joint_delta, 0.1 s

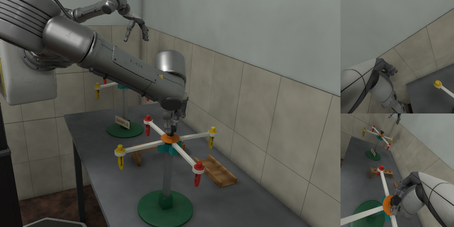R joints 78 136 -111 117 -39 42 106, 322 -519 309, -1 0 -100, 79 61 -1, 26, tips 15 28 134, 25 69 135, 7 71 135, -11 46 61. L joints 68 62 -44 119 62 -93 64, 658 230 432, 0 0 -100, -100 0 0, 104, tips 9 10 133, 25 -112 135, 7 -113 135, -11 -113 131. Torso joints 767. Base. Camera -200 -1175 705, 57 72 -39, 80 -60 5

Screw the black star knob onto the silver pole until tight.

R400538555572449329717485t501513497i499494499m500492498r499500500 L501499499499499500500500 B500500500
